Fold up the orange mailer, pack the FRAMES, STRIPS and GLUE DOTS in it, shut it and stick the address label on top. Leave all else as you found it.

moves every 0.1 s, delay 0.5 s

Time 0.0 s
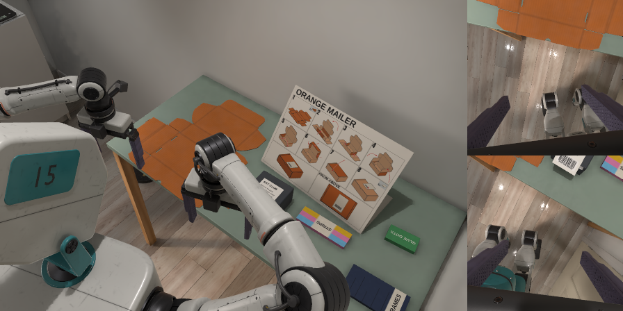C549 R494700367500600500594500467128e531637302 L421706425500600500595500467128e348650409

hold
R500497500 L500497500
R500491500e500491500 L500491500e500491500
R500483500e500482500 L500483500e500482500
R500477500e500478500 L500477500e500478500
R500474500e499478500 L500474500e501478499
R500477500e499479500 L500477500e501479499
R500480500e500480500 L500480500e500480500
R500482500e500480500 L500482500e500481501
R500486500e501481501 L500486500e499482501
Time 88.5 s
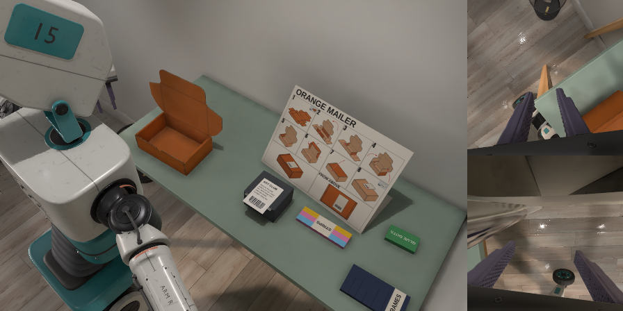C549 R564742289500600501424500435105e489680289 L385738513500600500593500538040e312670497

B501500501
B509500510
B524500525
R502500503 B540501541
L501502502 B549502550
R501500502 B549503551
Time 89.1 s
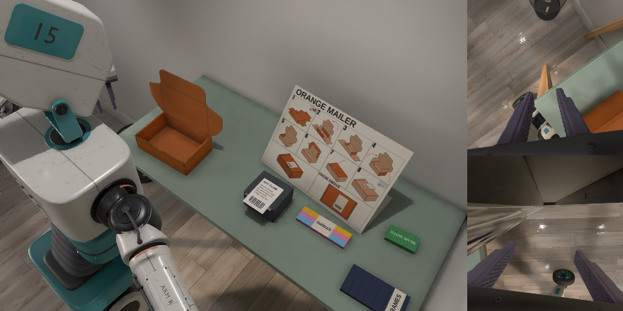C549 R564742289500600501424500435105e489680289 L385738514500600500593500538040e312670497

B541502544
R499499499500499500500 B528501530
R499500498 B512500513
R499500496 L500499499
R499500496501501500500
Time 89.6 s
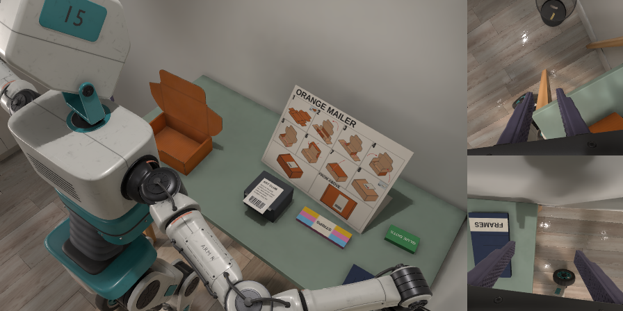C549 R590742332500600501434500424105e516680321 L379738527500600500586500551040e309670499

hold
R500500502
L500500500
hold
hold
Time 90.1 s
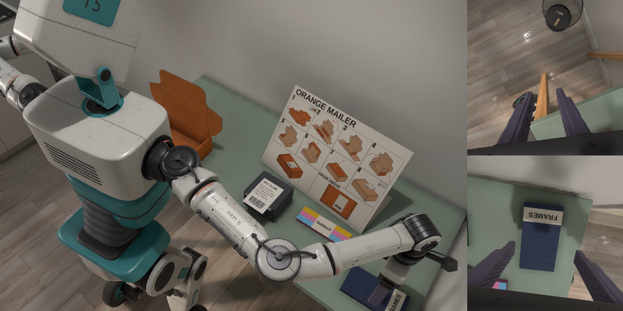C549 R597742347499600501439500421105e524680333 L376738531500600500583500556040e308670500

hold
R503514503500499500500
R505529507500498500500
R505534508500498499500
R504533505499498499500
R502528503
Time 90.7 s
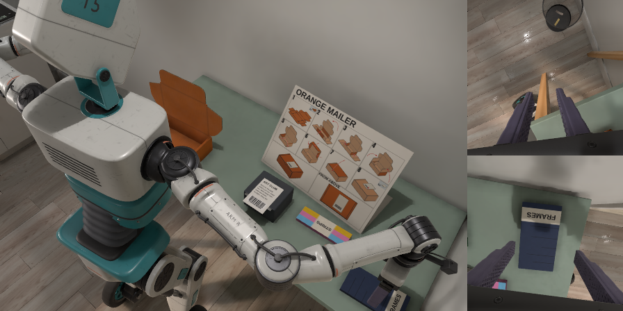C549 R597742348499600501439500421105e524680333 L376738531500600500583500556040e308670500

R502522502e504505504
R500518500
R500514500
R500507500
hold
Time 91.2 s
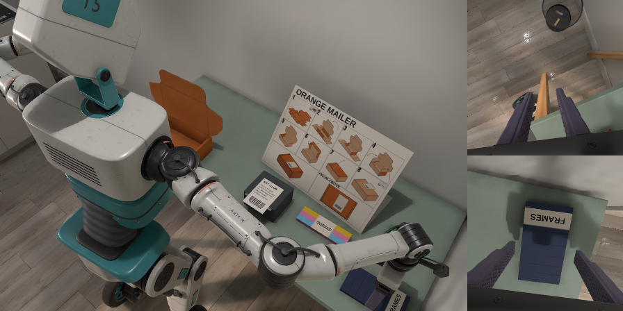C549 R599757351500600500441499419105e527680336 L376738531500600500583500556040e308670500

R500500500
R500500500500500500472
hold
R500501500
hold
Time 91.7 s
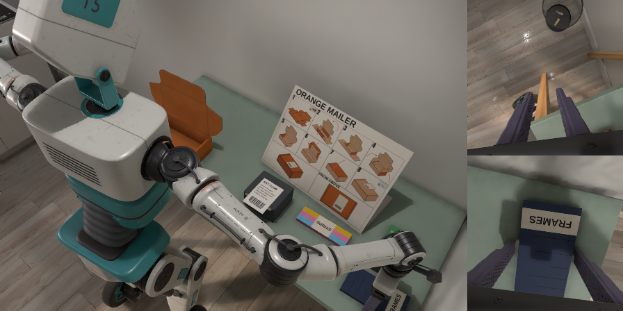C549 R599764351500600500441500419105e527682336 L376738531500600500583500556040e308670500

hold
hold
hold
hold
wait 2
R500476500
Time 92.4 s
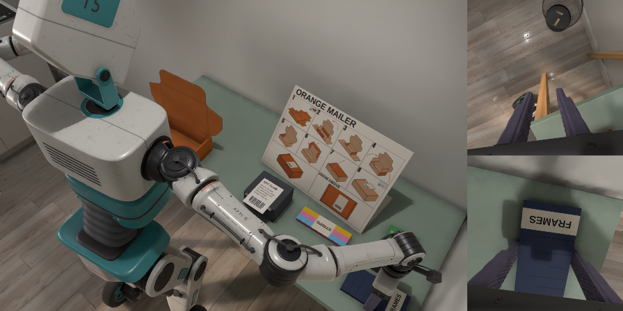C549 R600764351500600500441500419089e527682336 L376738531500600500583500556040e308670500

R498452502
R489444513e490499491
R479450525
R470463538
R462477547
R458486551e495503496
R457491553e498506499
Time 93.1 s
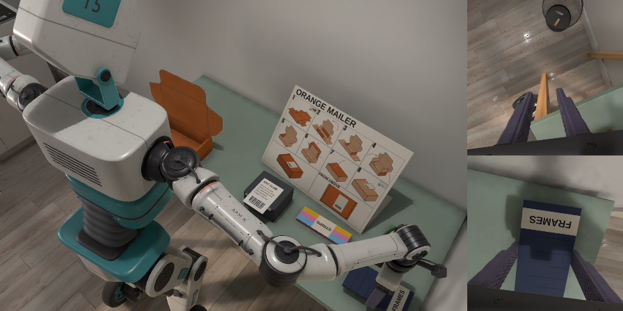C549 R598751352500600500441500419089e525680334 L376738531500600500583500556040e308670500

R457494554
R457496554
R456498553
R456498553e516499514
R455498553e521497520
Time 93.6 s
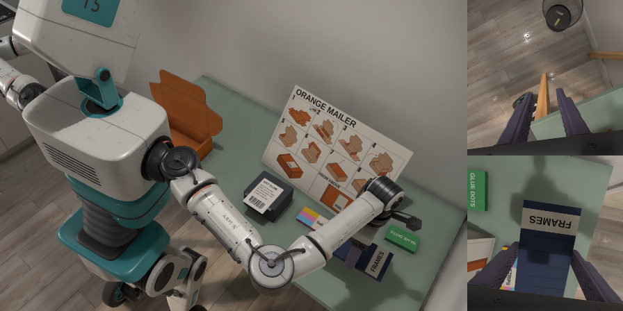C549 R580736375501600499441500419089e521681330 L376738531500600500583500556040e308670500

R455498552e524494525
R453499552
R453499551
R452499550
R450499548
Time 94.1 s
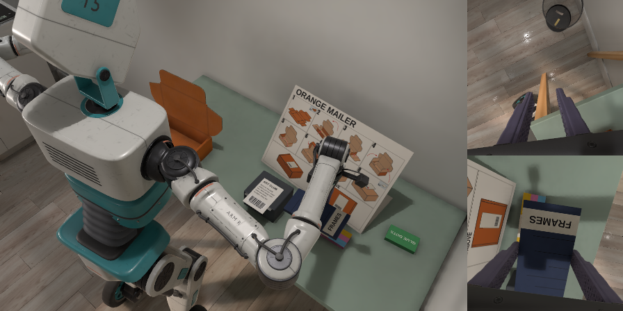C549 R556735403501600499441500419089e528679337 L376738531500600500583500556040e308670500

R448499545e522486558
R446499543
R444499540
R441500537
R440500535
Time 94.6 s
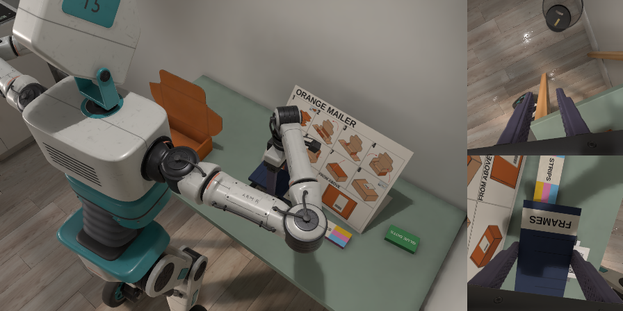C549 R531735431501600499441499419089e544674361 L376738531500600500583500556040e308670500

R439501533e489489575
R439502533e480491575
R440503534e472493572
R441505535
R442507537
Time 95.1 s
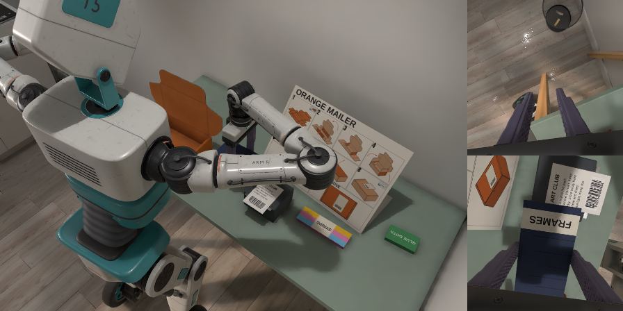C549 R501735452501600499441500419089e549667400 L376738531500600500583500556040e308670500

R446508538
R450508537
R458507531
R468506524
R482503514
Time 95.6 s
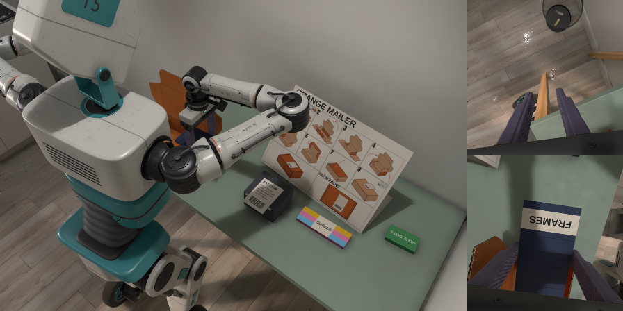C549 R469737471501600499441499419089e532664438 L376738531499600500583500556040e308670500

hold
hold
hold
hold
hold
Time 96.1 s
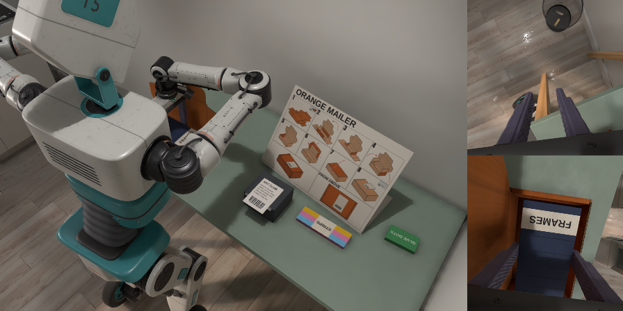C549 R447741487500600499441499419089e514667455 L376738531500600500583500556040e308670500

hold
R499500501
hold
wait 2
R500514499
R499528498500499500500
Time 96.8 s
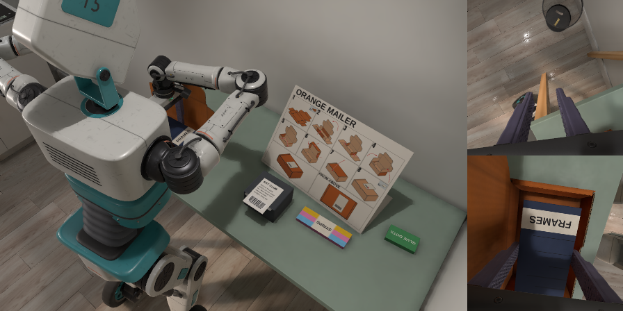C549 R447741487500600500441500419089e514667455 L376738531500600500583500556040e308670500

R499534499
R500532500501500500500
R500527500
R500522500e499507501
R500518500e498506501
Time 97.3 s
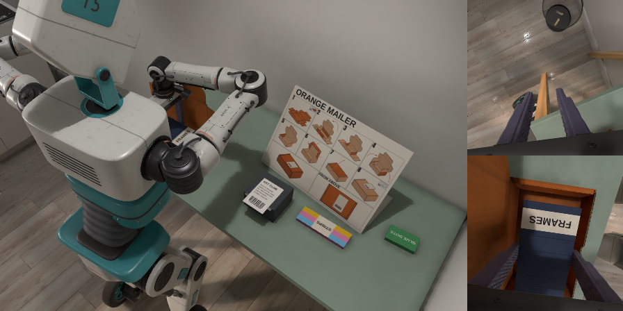C549 R446745487500600499441500419089e514670456 L376738531500600500583500556040e308670500

R500513500500500500511
R500507500
hold
R500500500
hold
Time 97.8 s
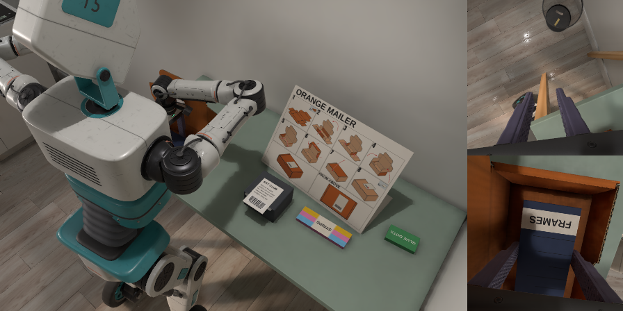C549 R446761487500600500442500419089e513677456 L376738531500600500583500556040e308671500

R500500500
hold
hold
R500475500
R502449499500500500470
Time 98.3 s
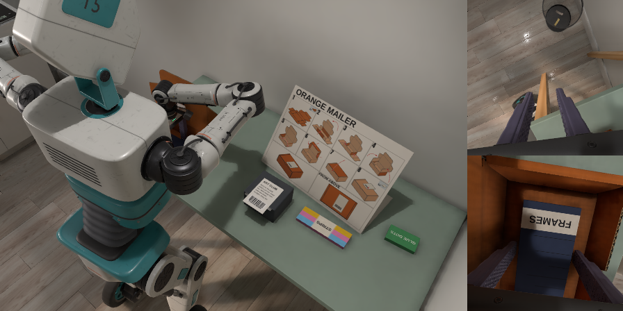C549 R446763487500600500442500419100e513678456 L376738531500600500583500556040e308670500

R511440492
R522446483
R537463472
R549482462
R556493459
R558498460
R559500463e537502433
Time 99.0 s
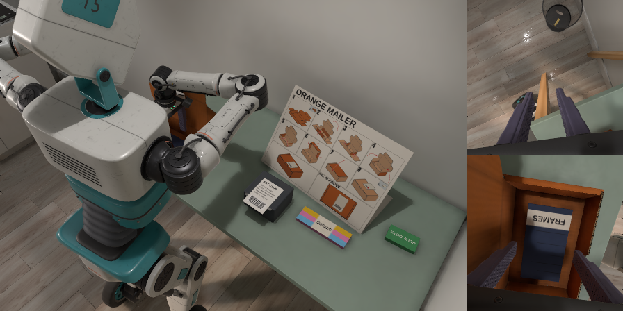C549 R449743485500600501442501419100e519666451 L376738531500600500583500556040e308670500

R561501465e530505428
R562501466e522507424
R562501465
R561501464
R560501463
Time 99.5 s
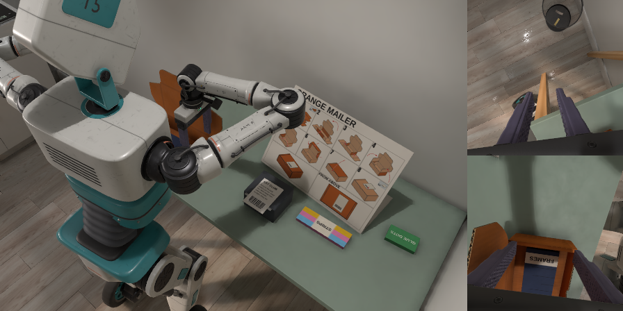C549 R477735465499600501442501419081e543664420 L376738531500600500583500556040e307670500

R559502461
R558502459
R557503458
R557504458499501499500
R558505459499502499500
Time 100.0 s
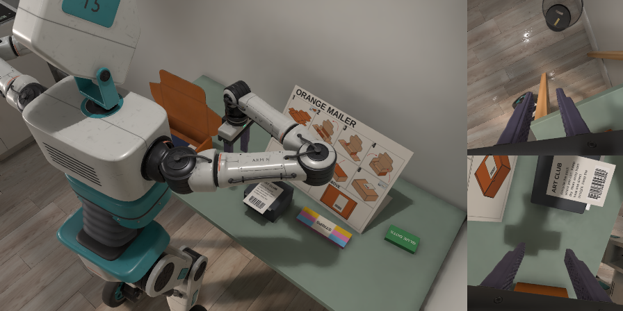C549 R510735447499600501442500419070e548670377 L376738531500600500583500556040e307670500

R557505459499502499500e480508471
R555506459499502499500e483508478
R552506461499502499500e488505485
R544506467499502499500e492502490
R533505475
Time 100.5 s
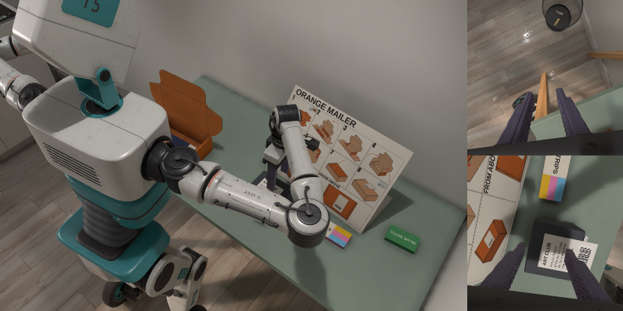C549 R542736425499600501441500419070e537676348 L376738531500600500583500556040e307670500

R519502486499501499500
R507501495
hold
hold
R500516500
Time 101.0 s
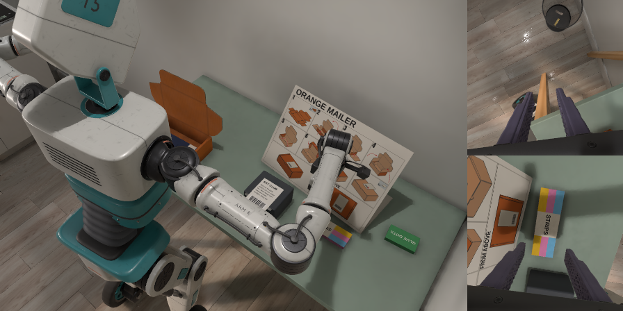C549 R567739407499600501439500421070e532678341 L376738531500600500583500556040e308670500

R500532500
R500537500
R500536500
R500531500
R500525500
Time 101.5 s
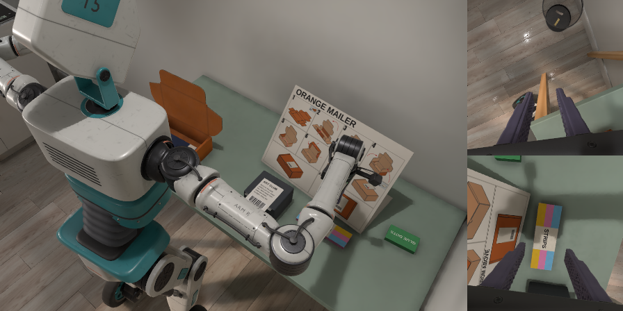C549 R572740404500600500438500422070e531678340 L376738531500600500583500556040e308670500

R500519500
R500514500
R500508500
hold
hold
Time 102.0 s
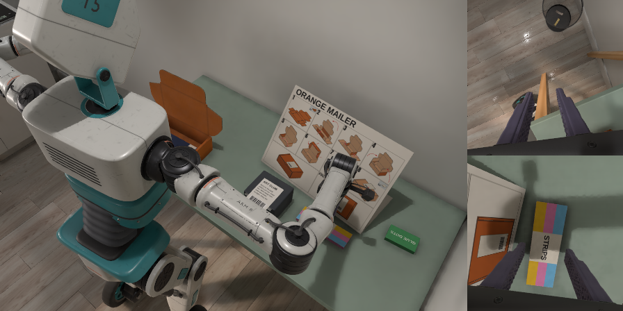C549 R572759404500600500438500422070e532677342 L376738531500600500583500556040e308670500

R500500500500500500472
hold
hold
hold
hold
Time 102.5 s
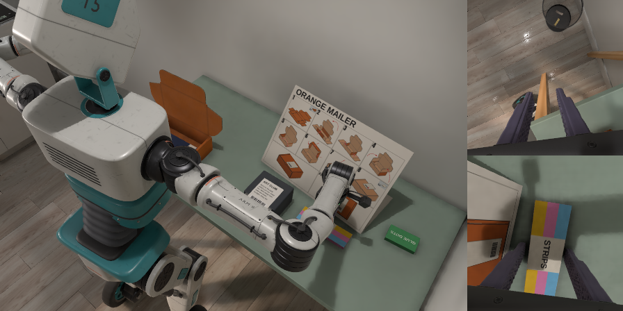C549 R572764404500600500438500422070e533677342 L376738531500600500583500556040e308670500

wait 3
R500474500e496504496
R499448501e494506493
R491438506500499500500
R481442514
R466457526499499501500
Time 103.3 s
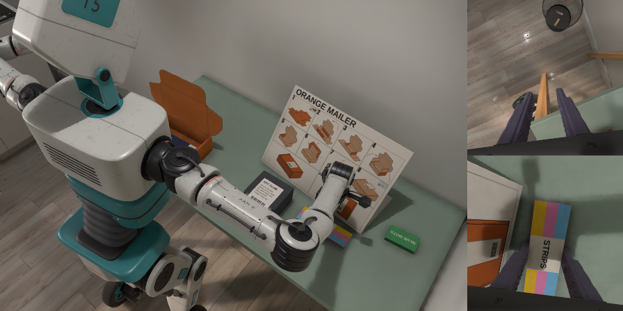C549 R572764404500600500438500422055e533677342 L376738531500600500583500556040e308670500

R452475536500498501500
R445489540500497501500
R442497541
R442500541500498501500
R442501541
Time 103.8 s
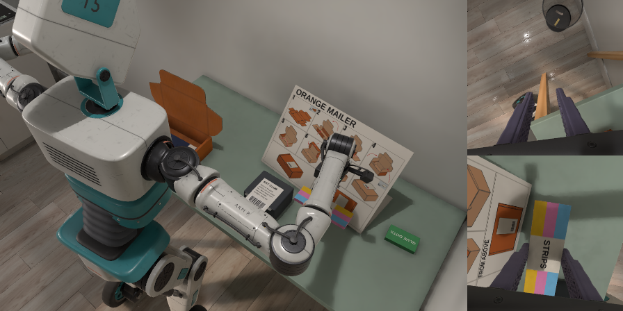C549 R563736410500600500439500421055e532677342 L376738531500600500583500556040e308670500

R441501541
R441501541e519487559
R440501540e515484567
R439500538e508484573
R437501535
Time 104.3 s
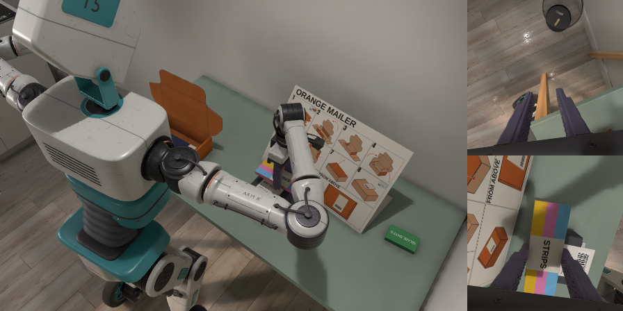C549 R533734432501600500442500419055e543674358 L376738531500600500583500556040e308670500

R437502534
R437503534
R437504534
R438505536e466495571
R439507537e458497566
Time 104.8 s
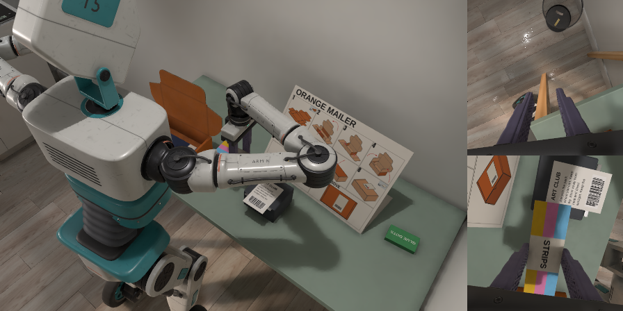C549 R500734453501600500442500419055e549667397 L376738531499600500583500556040e308670500

R443509539e454502558
R447509538
R456508533
R466506525
R481504514
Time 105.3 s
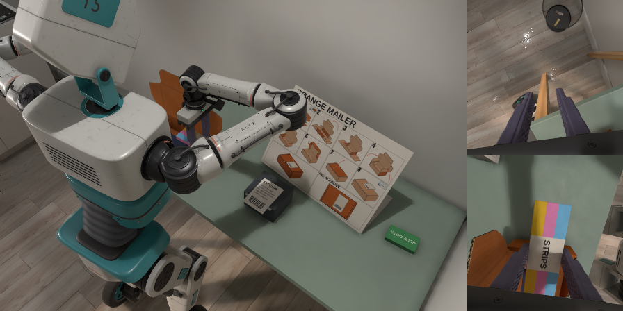C549 R467737472501600499442500419055e533664438 L376738531500600500583500556040e308670500

hold
R499500501
hold
R500503500
R500517500
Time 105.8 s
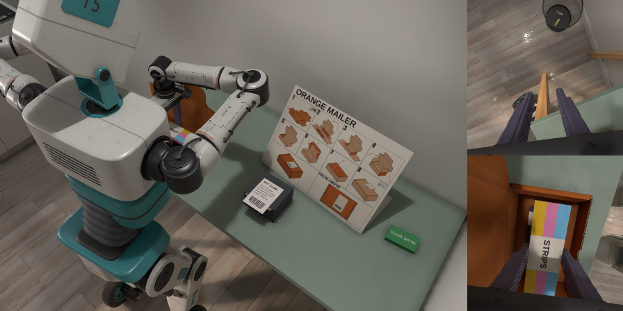C549 R446741487500600499442500419055e514666455 L376738531500600500583500556040e308670500

R500532501
R500536501
R500531500
R500524500
R500518500500499500510
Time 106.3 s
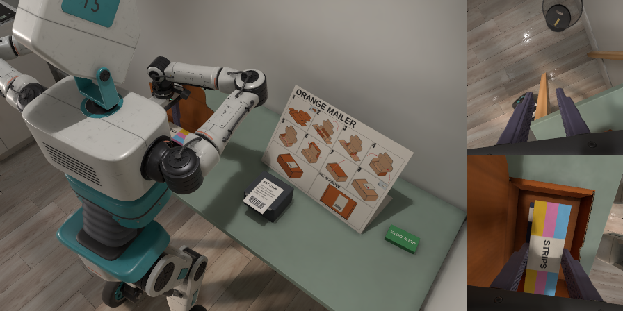C549 R446744487500600500442500419055e514668455 L376738531500600500583500556040e308670500

R500510500
hold
hold
hold
R500500500
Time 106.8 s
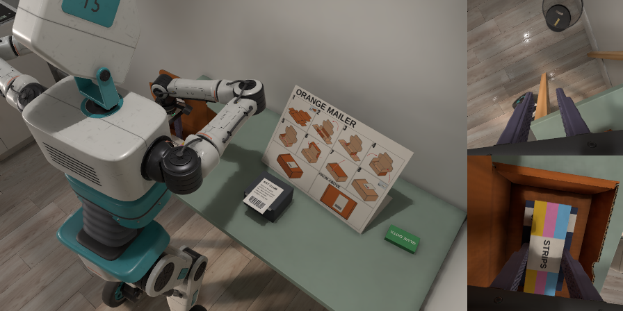C549 R446760487500600500442500418055e513677456 L376738531500600500583500556040e308670500

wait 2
R500475500
R502451498500500500504
R513445490
R527452479
R541469469
R551486462e546490453
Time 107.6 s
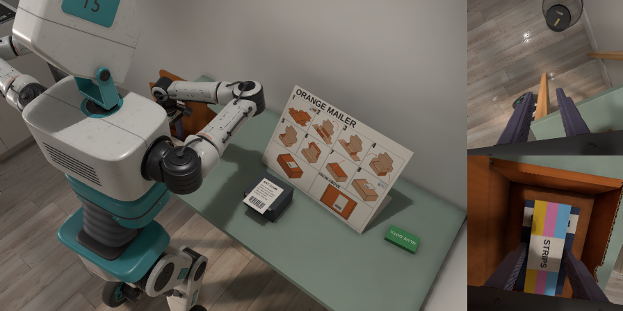C549 R446759487500600499442499418065e513675456 L376738531500600500583500556040e308670500

R555496461
R557499462
R559501464
R560501466
R560501467
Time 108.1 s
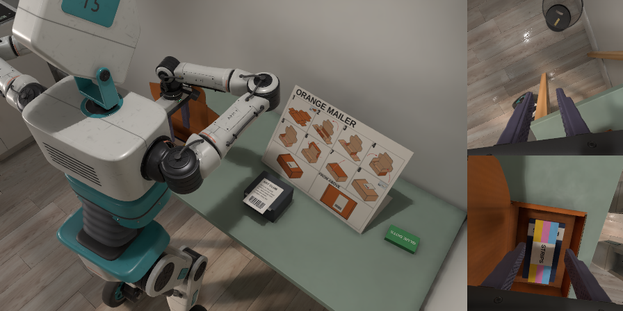C549 R460736477500600501442500418069e530663440 L376738531500600500583500556040e307670500

R560501466e512506423
R560501465
R559500464
R559501463
R558502462
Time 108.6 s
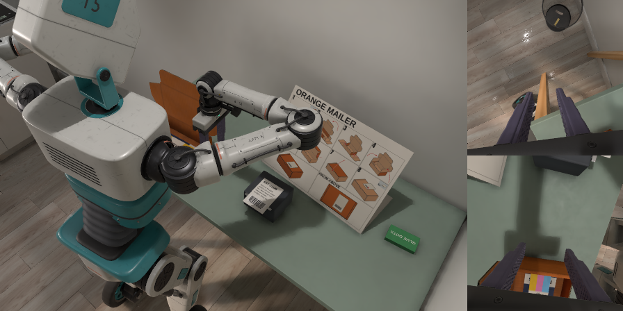C549 R491735458499600501442500418069e548667402 L376738531500600500583500556040e307670500

R558502462
R558501461
R558501461
R558501462499500498500
R559502463
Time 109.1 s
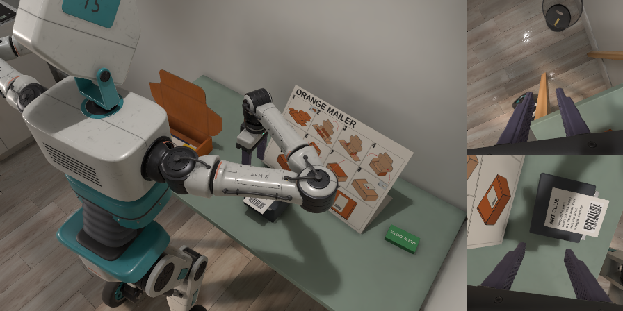C549 R524735439499600501442500418069e545673363 L376738531500600500583500556040e307670500

R560502463498500498500e492504489
R561502464497500497500e496503496
R562501466497500496500e500501502
R563501467497500496500
R563503468497500495500
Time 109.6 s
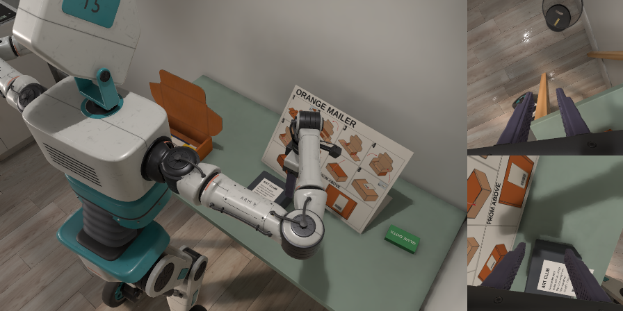C549 R555735419500600501442500418069e535676345 L376738531500600500583500556040e307670500

R564503471496499494500
R566503474496499494500
R566503482495499492500
R563504490494499491500
R553504500494499491500
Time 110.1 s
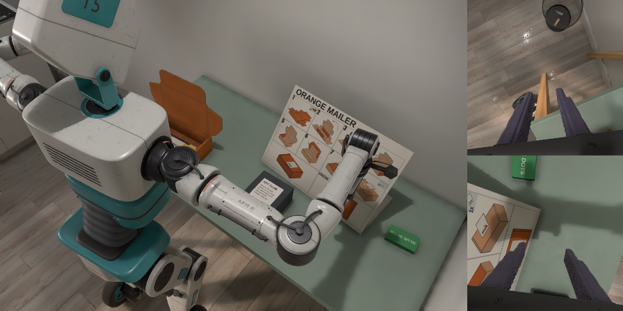C549 R588736400504600497442500418069e536676347 L376738531500600500583500556040e308670500

R540505507494499491500e511496537
R522503506
R508500502498500497500
hold
hold
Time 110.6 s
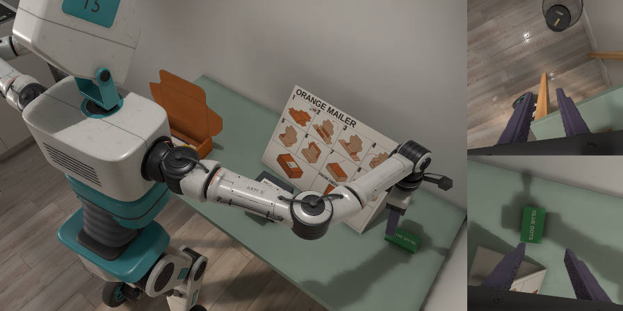C549 R622738391515598490444500417069e546674366 L376738531500600500583500556040e308670500

hold
hold
R500516500
R500532499
R500539499
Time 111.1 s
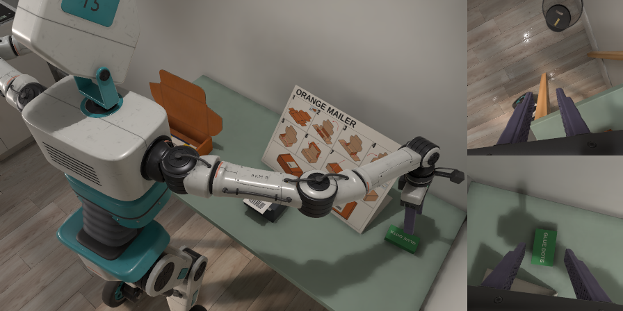C549 R630739393521597486444500417069e547673372 L376738531500600500583500556040e308670500

R500537499
R500531500
R500524500
R500519500
R500514500
